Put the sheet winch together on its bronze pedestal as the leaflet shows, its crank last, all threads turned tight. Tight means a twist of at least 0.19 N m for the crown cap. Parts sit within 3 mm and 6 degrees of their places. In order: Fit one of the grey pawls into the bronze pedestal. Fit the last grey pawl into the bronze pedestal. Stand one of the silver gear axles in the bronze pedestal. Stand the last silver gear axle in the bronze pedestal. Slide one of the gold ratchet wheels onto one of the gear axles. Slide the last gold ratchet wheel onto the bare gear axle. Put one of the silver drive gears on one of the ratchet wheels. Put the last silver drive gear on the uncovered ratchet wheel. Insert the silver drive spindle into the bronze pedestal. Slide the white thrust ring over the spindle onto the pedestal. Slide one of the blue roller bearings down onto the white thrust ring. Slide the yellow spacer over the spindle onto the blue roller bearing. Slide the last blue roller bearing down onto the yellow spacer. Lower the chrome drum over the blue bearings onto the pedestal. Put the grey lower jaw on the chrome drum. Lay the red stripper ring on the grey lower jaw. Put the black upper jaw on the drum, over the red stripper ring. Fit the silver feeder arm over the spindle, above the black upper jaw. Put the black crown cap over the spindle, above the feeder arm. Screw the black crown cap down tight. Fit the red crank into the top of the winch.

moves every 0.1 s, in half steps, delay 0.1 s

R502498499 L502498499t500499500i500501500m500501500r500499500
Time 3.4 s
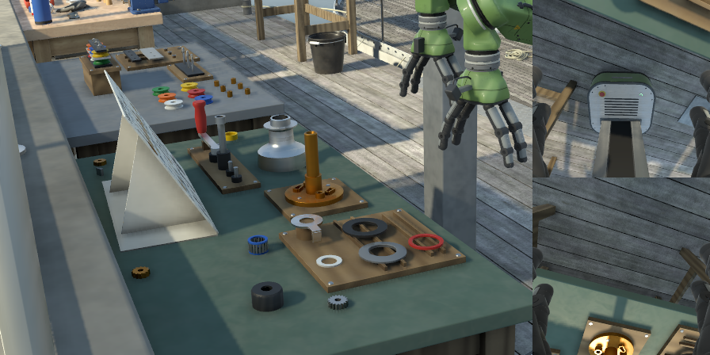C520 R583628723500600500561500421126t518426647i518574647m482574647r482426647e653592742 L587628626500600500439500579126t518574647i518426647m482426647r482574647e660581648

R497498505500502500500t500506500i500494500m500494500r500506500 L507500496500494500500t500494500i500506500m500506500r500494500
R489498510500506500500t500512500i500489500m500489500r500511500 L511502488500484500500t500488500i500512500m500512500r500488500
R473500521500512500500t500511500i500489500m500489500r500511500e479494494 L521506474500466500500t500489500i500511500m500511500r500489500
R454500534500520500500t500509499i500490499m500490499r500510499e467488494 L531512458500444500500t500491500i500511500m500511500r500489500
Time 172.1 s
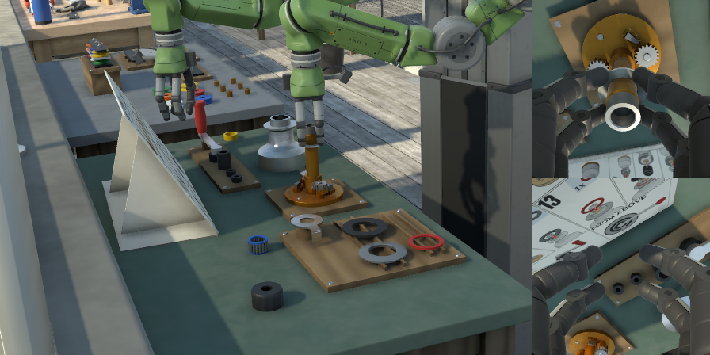C520 R441627721500600500525500597030t518477647i518523647m482523647r482477647e513575745 L512638681500600500499500400018t520516646i518482646m482484646r482518646e587592678

L504560499
L504552499
L504538499
L502524499
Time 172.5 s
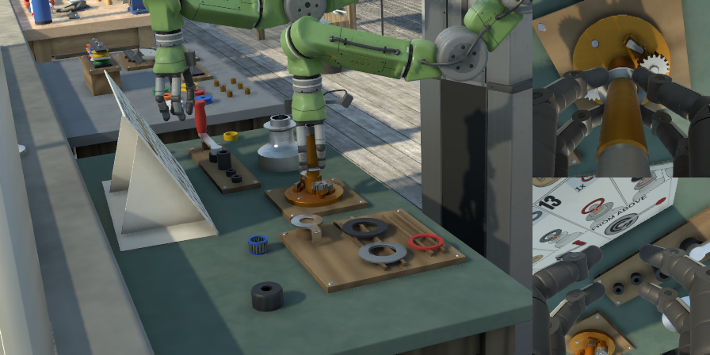C520 R441627721500600500525500597030t518477647i518523647m482523647r482477647e513575745 L512649681500600500499500400018t520516646i518482646m482484646r482518646e589596677

L502512499
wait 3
Lt499494497i500511496m500510496r500488496
Lt499499499i500505498m500504498r500495498
Lt499505500i500498500m500497500r500502500
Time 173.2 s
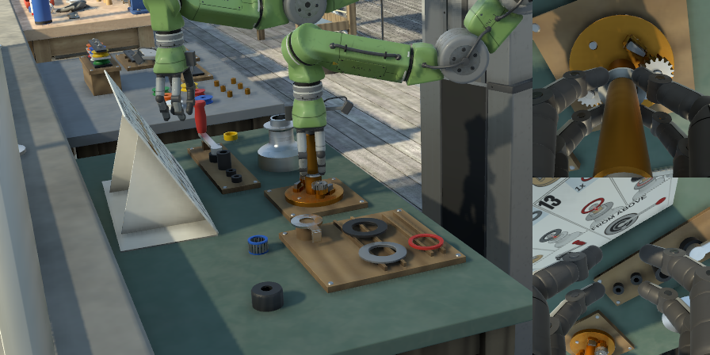C520 R441627721500600500525500597030t518477647i518523647m482523647r482477647e513575745 L512650681500600500499500400018t520516646i518482646m482484646r482518646e589597677

Lt499506501i500495500m500494501r500504500
Lt499506501m500493501r500505500
Lm500496500r500503500
Lt500501500
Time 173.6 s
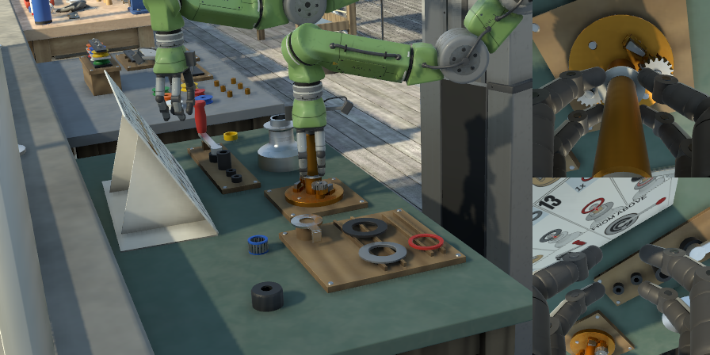C520 R441627721500600500525500597030t518477647i518523647m482523647r482477647e513575745 L512650680500600500499500400028t518522647i518478646m482478647r482522646e589597677

hold
hold
L504492501
L504480501
L502464499
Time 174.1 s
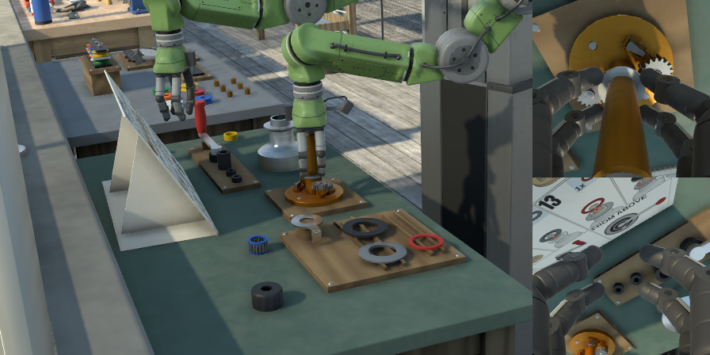C520 R441627721500600500525500597030t518477647i518523647m482523647r482477647e513575745 L512650681500600500499500400030t518523647i518477646m482478646r482522646e589596677

L502446499
L502428499
L502416499t500501500i500499500m500498500r500502500
L499412498
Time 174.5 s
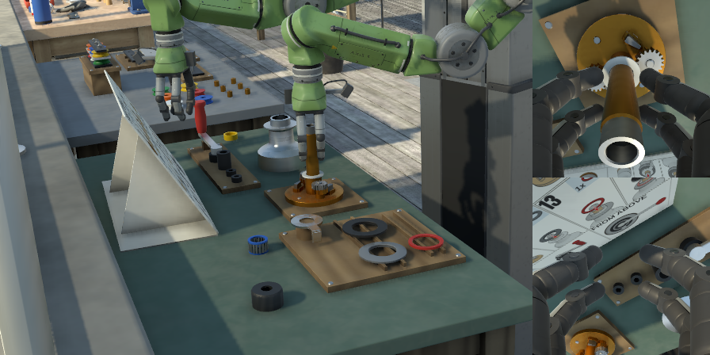C520 R441627721500600500525500597030t518477647i518523647m482523647r482477647e513575745 L512637680499600500499500400030t518523647i518477646m482477646r482522646e588592677

L500416494t500501500r500501500
L494430483499502498500
L488448468499506498500
L477468449500510500500
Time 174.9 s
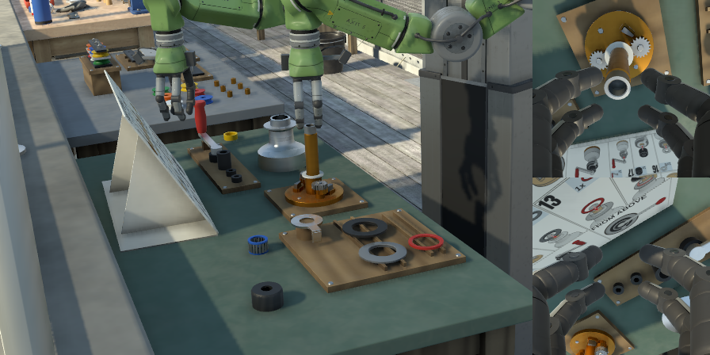C520 R441627721500600500525500597030t518477647i518523647m482523647r482477647e513575745 L511622678500600500498500400031t518524647i518476646m482476646r482524646e584583677

L469486432500512500500
L463508419500514500500
Re500502500 L460524410500514500500e462480473
L459544406498516501500e460488469
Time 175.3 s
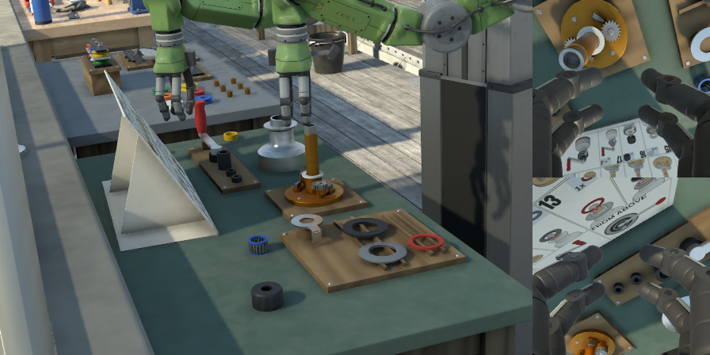C520 R441627721500600500525500597030t518477647i518523647m482523647r482477647e513576745 L504620664500600501489501401032t518524647i518476646m482476646r482524646e576579672

Re500496500 L459562408499516503500e458504468
L459582408499516503500
L457590407499516503500
L458596409499516503500
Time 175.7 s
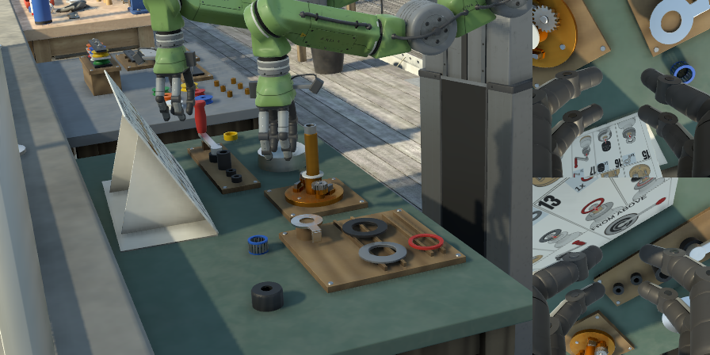C520 R441627721500600500525500597030t518477647i518523647m482523647r482477647e514575745 L494634644501600501477501403032t518524647i518476646m482476646r482524646e566581665

L459590414499514503500
L468578426499512504500
L474562441497510505500
L483544461
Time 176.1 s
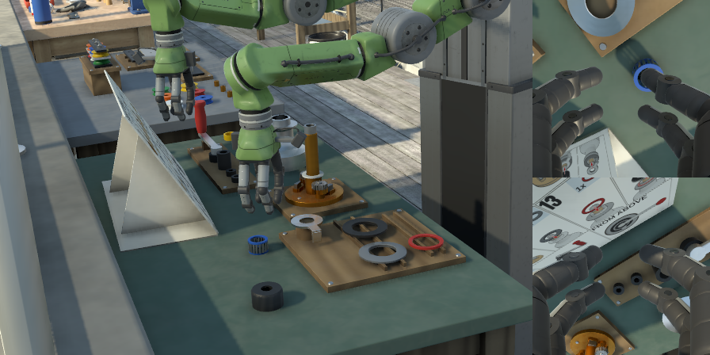C520 R440627721500600500525500597030t518477647i518523647m482523647r482477647e514575745 L486652627501600501468502405032t518524647i518476646m482476646r482524646e556580656

L490526476499504503500
L497512490
hold
hold
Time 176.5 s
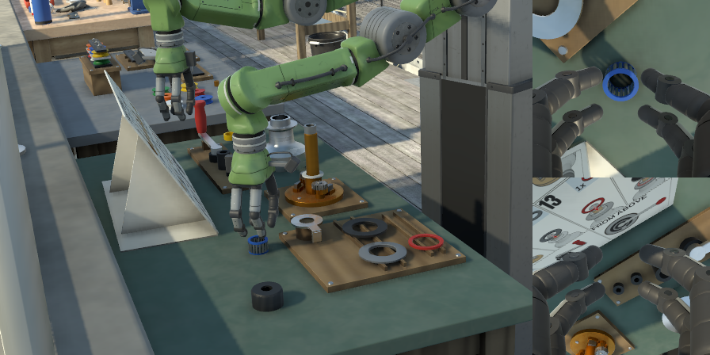C520 R441627721500600500525500597030t518477647i518523647m482523647r482477647e514575745 L484657623501600501465501406032t518524647i518476646m482476646r482524646e553579654

hold
Re495508497 L501506502e499514503
L499512503498500501500
L501520502
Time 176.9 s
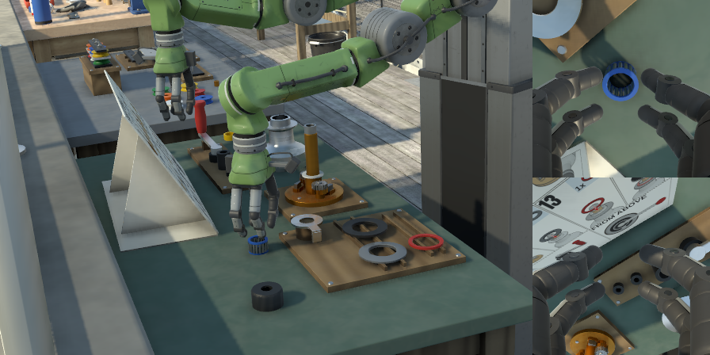C520 R441627721500600500525500597030t518477647i518523647m482523647r482477647e514576745 L484658623500600500465500406032t518524647i518476646m482476646r482524646e553582654

L501520502
L503524501
L503518501
L502510499
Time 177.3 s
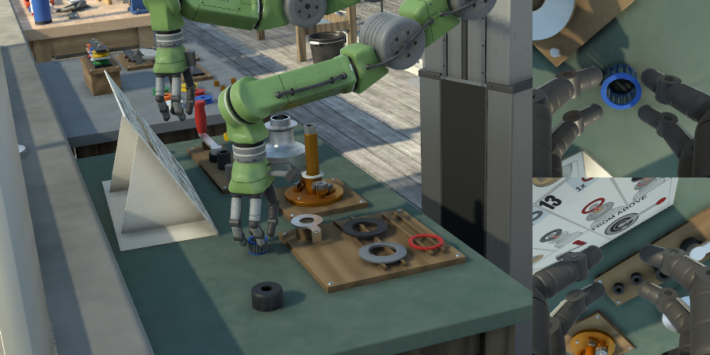C520 R441627721500600500525500597030t518477647i518523647m482523647r482477647e513576745 L483663623500600500465500406032t518524647i518476646m482476646r482524646e552582654

hold
L502498499
Lt500497500i500502500m500502500r500498500
Lt500495500i500505500m500507500r500496500
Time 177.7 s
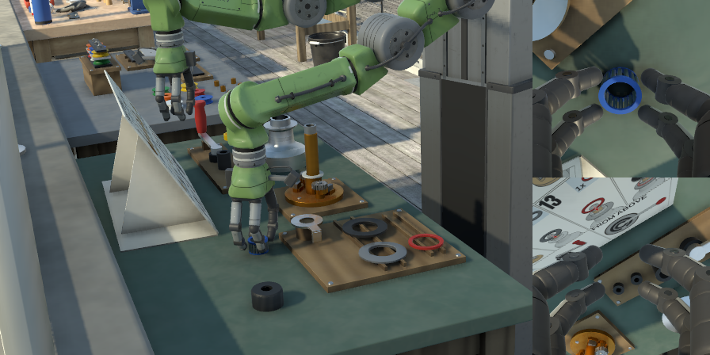C520 R441627721500600500525500597030t518477647i518523647m482523647r482477647e513576745 L483664623500600500465500406031t518524647i518476646m482476646r482524646e552582654

Lt500495500m500510500r500496500
Lt500495500i500505500m500504500r500496500
Lt500495500i500505500m500504500r500496500
Lt500499500r500496500
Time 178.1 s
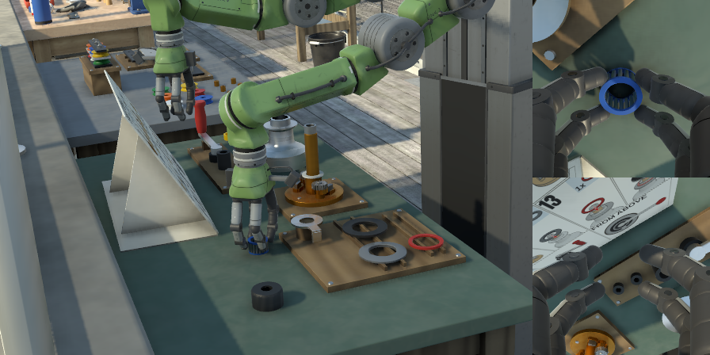C520 R441627721500600500525500597030t518477647i518523647m482523647r482477647e513576745 L483664623500600500465500406020t518518647i518481647m482483646r482519646e552582654

Lt500499500i500501500m500501500r500499500
Lt500494497i500507497m500507497r500493497
Lt500489496i500513495m500513495r500488495
Li500513495m500513495r500488495
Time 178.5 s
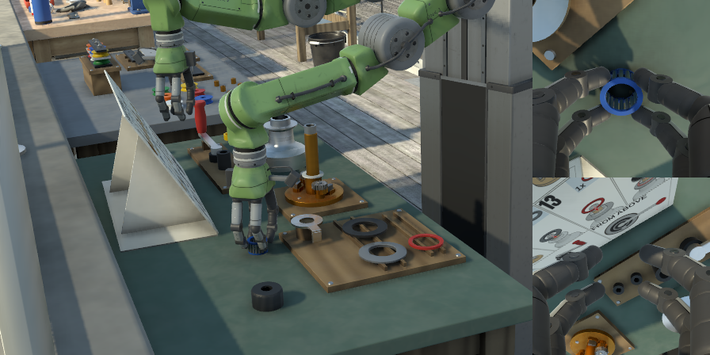C520 R441627721500600500525500597030t518477647i518523647m482523647r482477647e513576745 L483664623500600500465500406016t519516646i518484646m482484646r482516646e552582654

Lr500489496
hold
hold
L505488503
L508474506
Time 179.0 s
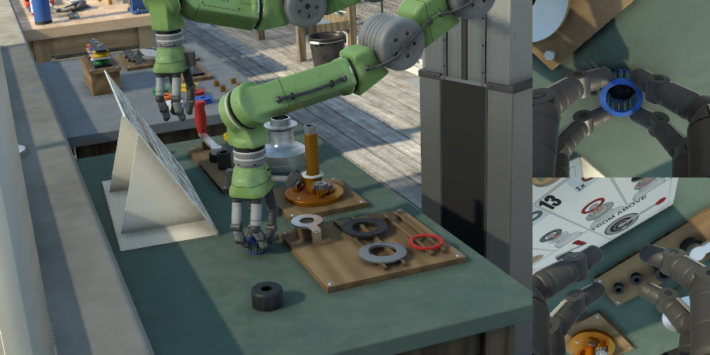C520 R441627721500600500525500597030t518477647i518523647m482523647r482477647e513576745 L483664623500600500465500406014t519514646i518485646m482485646r482516645e552582654

L522452516501502502500
L539432529
L554422541500504500500i500512495m500513495r500489496
L560424548499504498500t499490496i500514494m500515494r500487495
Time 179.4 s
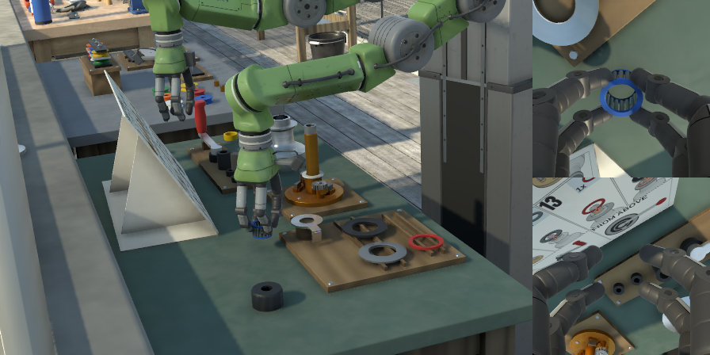C520 R440627721500600500525500597030t518477647i518523647m482523647r482477647e513576745 L488653627499600500464499407014t519514646i518485646m482485646r482516645e562585659

L548444539501504497500t499489495i500516493m500517493r500485494
L531464525t499488495i500517493r500484494
L514484512501502497500
hold
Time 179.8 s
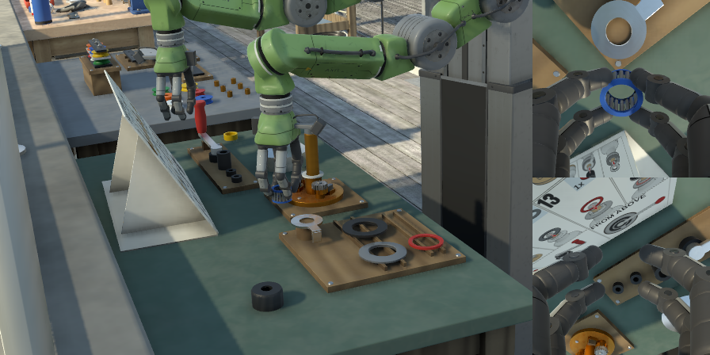C520 R441627721500600500525500597030t518477647i518523647m482523647r482477647e513576745 L497642634499600500462499408013t519514646i518485645m482486646r482515645e569585663

hold
hold
L504498501
hold
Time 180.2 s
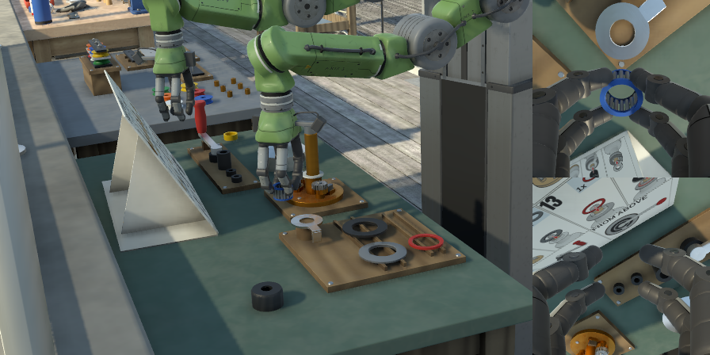C520 R440627721500600500525500597030t518477647i518523647m482523647r482477647e513576745 L497642634500600500462500408013t519514646i518485645m482486646r482515645e569585663

L504498501
L504500501
hold
hold
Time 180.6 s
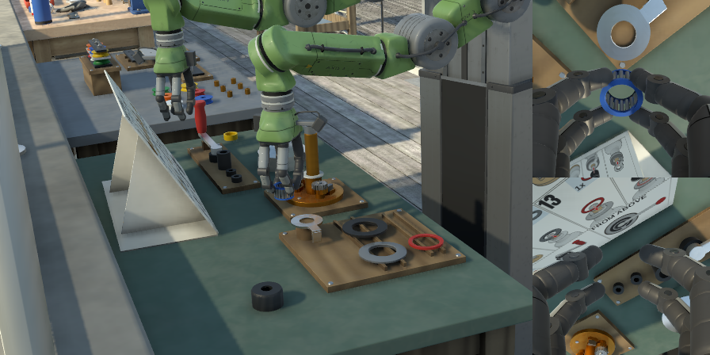C520 R441627721500600500525500597030t518477647i518523647m482523647r482477647e513576745 L497642634500600500462500408013t519514646i518485645m482486646r482515645e569585663

hold
B496498500
B486492500
B472484500
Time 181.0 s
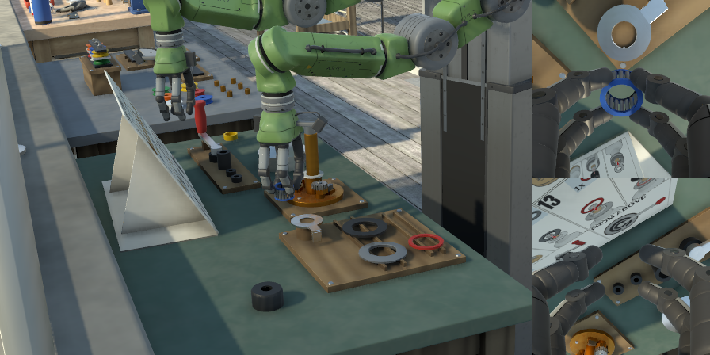C520 R441627722500600501525499597030t518477647i518523647m482523647r482477647e514576747 L498643636500600500462500408013t519514646i518485645m482486646r482515645e570585665

B461478500
L507490515 B458476500
Lt499490496i501513495m501515494r501487495 B463479500
Lt499492497i501510496m501512495r501490496 B475486500
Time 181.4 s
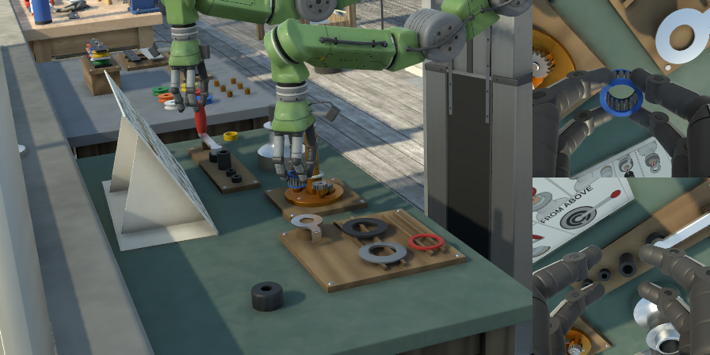C520 R450626742500600499525501597030t518477647i518523647m482523647r482477647e522576764 L506641655500600499462499408013t519514646i518485645m482486646r482515645e578585682

Li501510496m501512495
Lm501512495r501490497
Li501511496m501512495r501490497
hold
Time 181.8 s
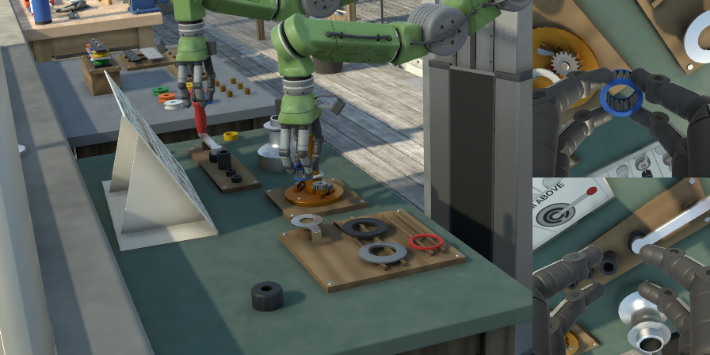C520 R450627742500600500525500597030t518477647i518523647m482523647r482477647e522576766 L506643655500600500462500408014t519515646i518485646m482485646r482516646e578585684

hold
hold
hold
hold
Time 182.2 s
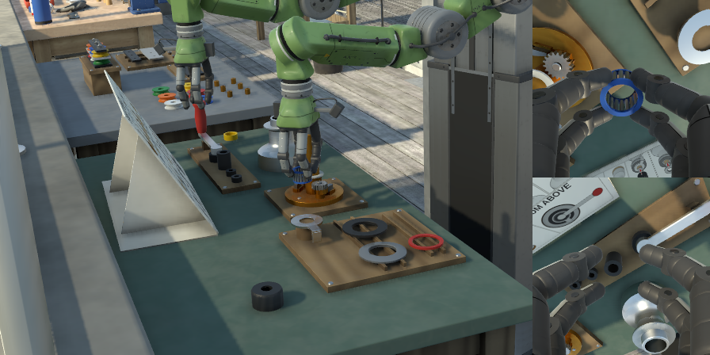C520 R450627744500600500525500597030t518477647i518523647m482523647r482477647e523576767 L507642657500600499462499408014t519515646i518485646m482485646r482516646e579585685

hold
hold
L503492501
L506478513
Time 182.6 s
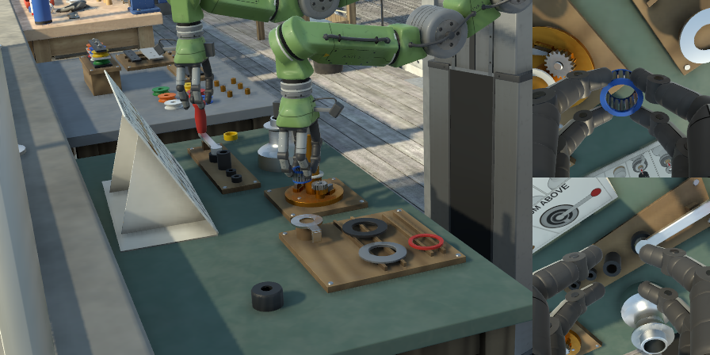C520 R449627742500600500525500597030t518477647i518523647m482523647r482477647e522576767 L506642656500600500462500408014t519515646i518485646m482485646r482516646e578585685

R506496506 L511458526
L512440536500498500500
L512424544i501511496m501513495r501488495
L512416551500498500500t500490496i501513495m501515494r501486495
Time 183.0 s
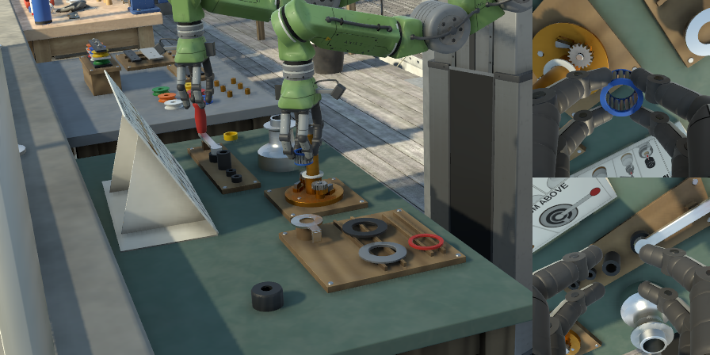C520 R450627743500600500525500597030t518477647i518523647m482523647r482477647e523576767 L508631663500600500462500407014t519515646i518485646m482485646r482516646e581582687

L514422554t500488495i501515494m501517493r501484494
L514434556501496497500i501516493m501518492r501484493
L514454554t499488495i501516493m501517492r501484493
L512474549502498499500i501516493m501517492r501484493
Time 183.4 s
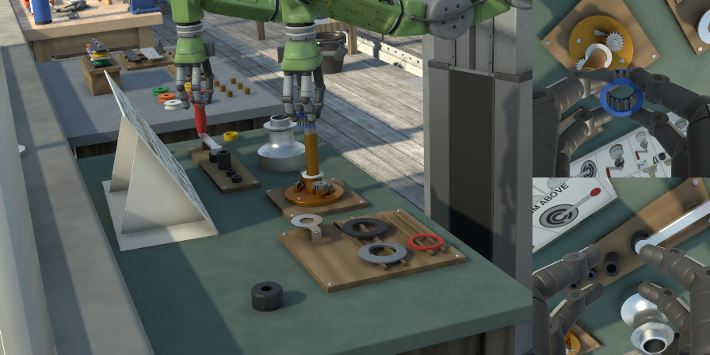C520 R450627743500600500525500597030t518477647i518523647m482523647r482477647e523576767 L511617674500600499464499407013t519514646i518485645m482486645r482515645e583576691

L510496537502498499500
L508512525
L507522515
L504518505t499493497i501510497m501511496r501490496
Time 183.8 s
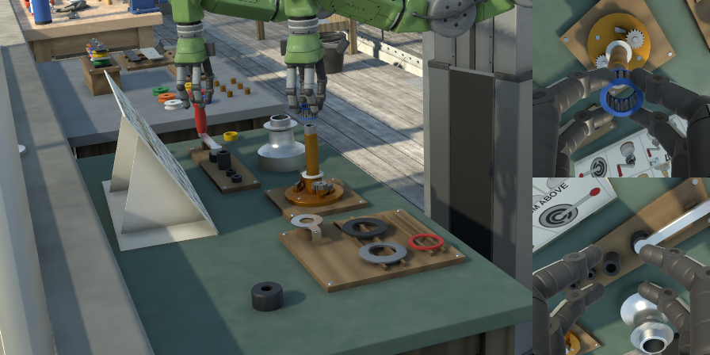C520 R450627743500600500525500597030t518477647i518523647m482523647r482477647e523576767 L512619680500600500465500406013t519514646i518485645m482486645r482515645e585578693

L502510499i501510497m501511496r501490496
Li501510497m501512496r501490496
Lt499492497i501510496m501512495r501490496
hold
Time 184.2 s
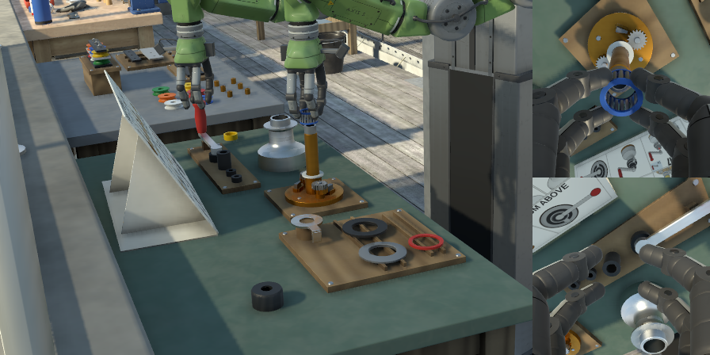C520 R450627743500600500525500597030t518477647i518523647m482523647r482477647e523576767 L512620680500600500465500406014t519514646i518485646m482485646r482515646e585579693

L504500501
L504502501
L504506501
L504512501
L502516499
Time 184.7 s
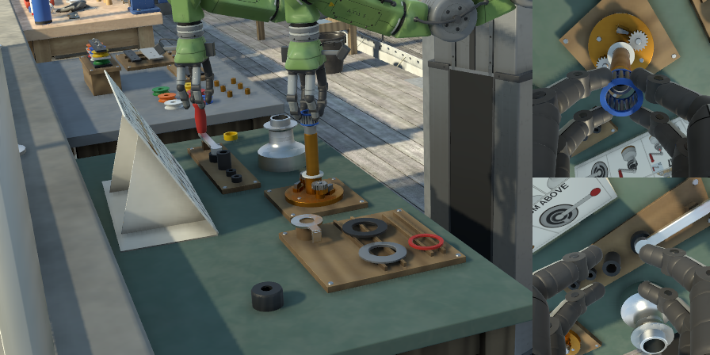C520 R450627743500600500525500597030t518477647i518523647m482523647r482477647e523576767 L512622680500600500465500406014t519514646i518485646m482485646r482516646e585580693

L502524499i501510496m501512495r501490496
L502534499i501510496m501512495r501490496
L504548501i501510496m501512495r501490496
L504558501i501510496m501512495r501490496
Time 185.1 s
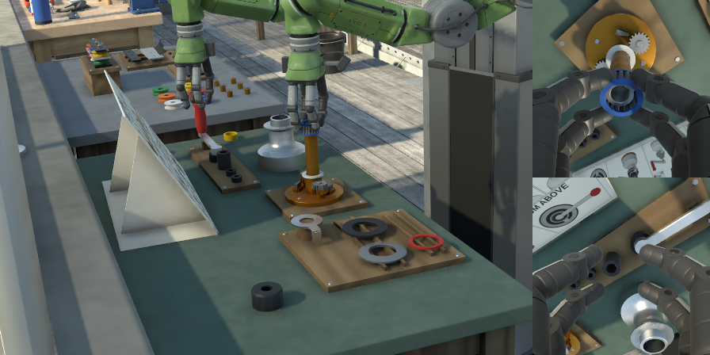C520 R450627743500600500525500597030t518477647i518523647m482523647r482477647e523576767 L512629680500600500465501406014t519514646i518485646m482485645r482516646e586584694

L502564499i501510496m501512495r501490496
L501562497t499491496i501511496m501513495r501489496
L504558499t499490496i501513495m501515494r501487495
L502552499t499492497i501510496m501512495r501490496
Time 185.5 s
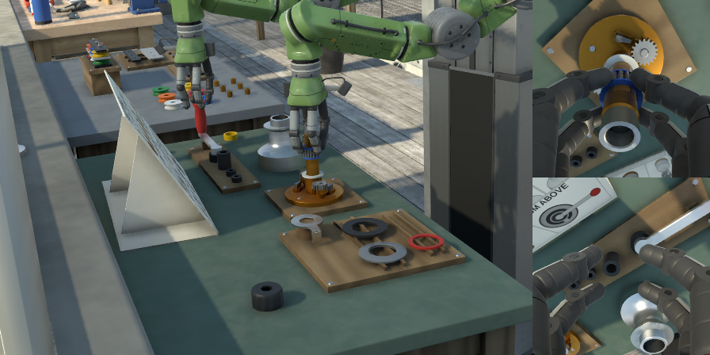C520 R450627743500600500525500597030t518477647i518523647m482523647r482477647e523576767 L512642680501600500465501406013t519514646i518485646m482485646r482515645e587590694

L502538499t499491496i501512495m501514494r501488495
L504524499t499490496i501514495m501516493r501486495
L502510499t499493497i501510496m501512495r501490496
Li501510496m501512495r501490496
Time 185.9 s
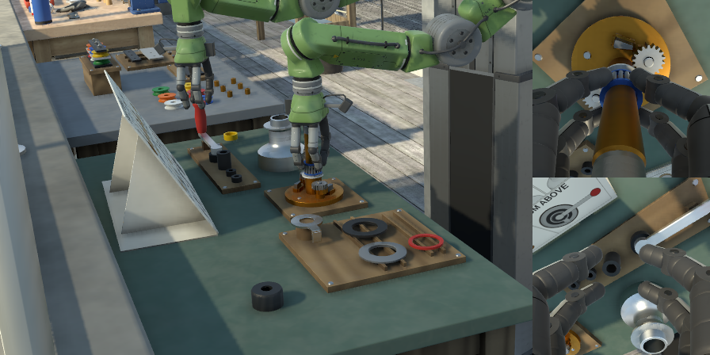C520 R450627743500600500525500597030t518477647i518523647m482523647r482477647e523576767 L512648680500600500465500406013t519514646i518485646m482485645r482515645e588592694

Li501510496m501512495r501490496
Li501511496m501513495r501490496
Lt499492497i501510497m501513495r501490497
Li502510497m501513495r501490497
L502500499t500496499i501505499m501507498r501495499
Lt500501500i500501500m500501500r500500499
Li500499500m500499500r500501500
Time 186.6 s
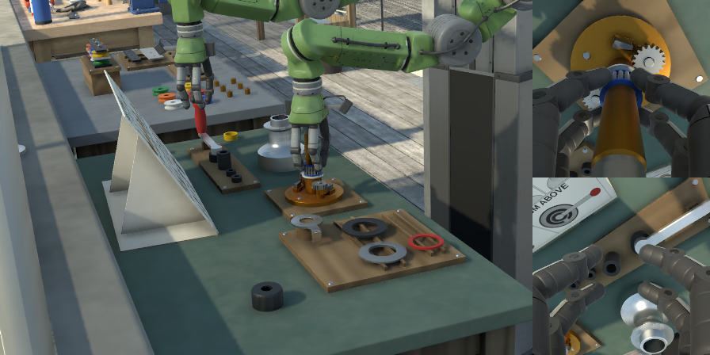C520 R450627743500600500525500597030t518477647i518523647m482523647r482477647e523576767 L512648680500600500465500406016t519515646i518484646m482484646r482516646e588592694

Lt500502500m500499500r500502500
Lt500502500i500498500m500498500r500502500
Lt500503500i500498500m500498500r500503500
Lt500506500i500494499m500494500r500505500
Li500494499m500493500
Li500496500m500496500r500503501
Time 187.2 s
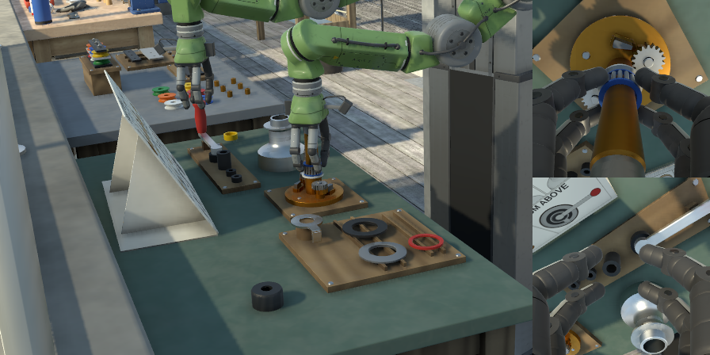C520 R450627743500600500525500597030t518477647i518523647m482523647r482477647e523576767 L512648680500600500465500406026t519521646i518479646m482479646r482521646e588592694

Lr500502501
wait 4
Lt500501500
hold
hold
R511504509 L502490499
R519512521500498500500 L502480499
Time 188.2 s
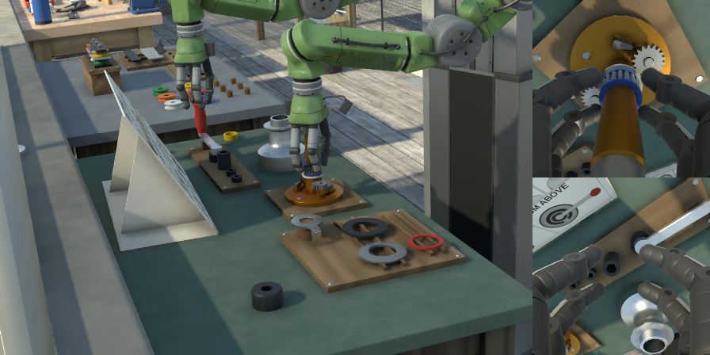C520 R450628744500600500525500597030t518477647i518523647m482523647r482476647e523577767 L512648680500600500465500406032t519524646i518476646m482476646r482523647e588592694

R535524541500494500500 L503464501
R550536562500490500500 L503448501
R559550584500488500500 L503428501
R560558600500488500500 L504418501t500503500i500497500m500496500r500504500
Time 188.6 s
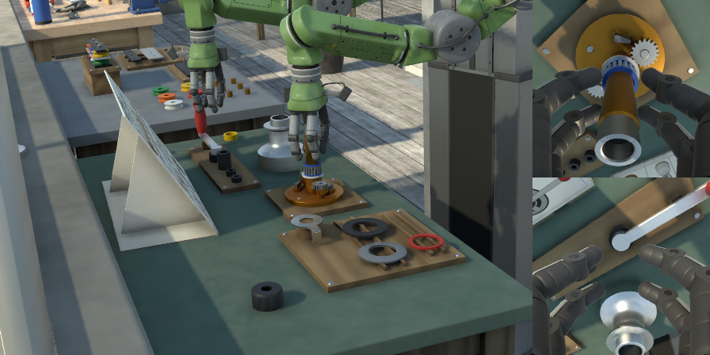C520 R459635756500600500519500598030t518477647i518523647m482523647r482476647e534581773 L512638680500600500465500406032t519524646i518476646m482476646r482523647e587589694

R547562611500486500500 L502418499t500509500i500491500m500491500r500510500
R532564616502486499500 L501428497t500514500i500486500m500486500r500514500
R509566617502486499500 L503444489499504498500t500517500i500483500m500483500r500517500
R494564616502486499500e496512508 L506462475499508498500t500517500i500482500m500482500r500518500e498466492
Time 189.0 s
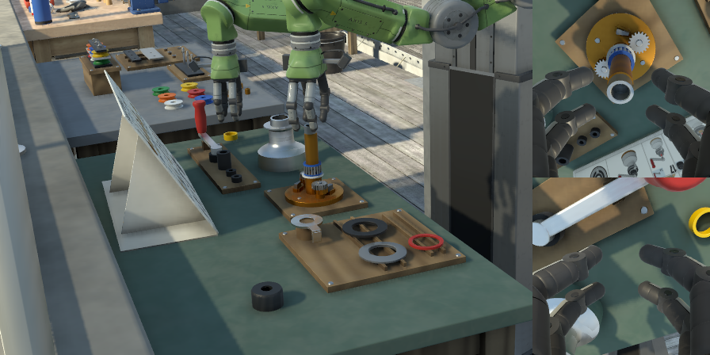C520 R466648779500600499509501600030t518477647i518523647m482523647r482476647e543585777 L512623679500600500464500407059t519538646i518463646m482463646r482537647e585581693

R482554607503488501500e473514515 L512480452500514500500t500514500i500485500m500485500r500515500e502476487
R481542590503490501500e468512517 L517492431500520500500e504484480
R485530564e471508514 L525498408500526500500e502488474
R489516537503496501500 L528498392500532500500i500498500m500498500
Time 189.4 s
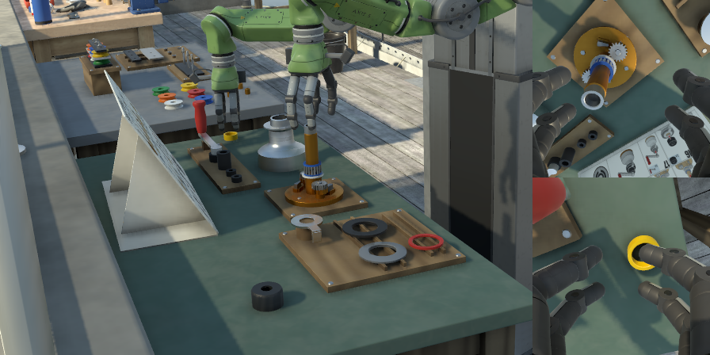C520 R463658798500600499502501600030t518477647i518523647m482523647r482476647e537587781 L515620666500600501452501412087t519551646i518449647m482449647r482551647e586577689

R497506516 L528504381500536500500
L530510379498536501500
R502498499 L529524377498536501500
L530540379498536501500
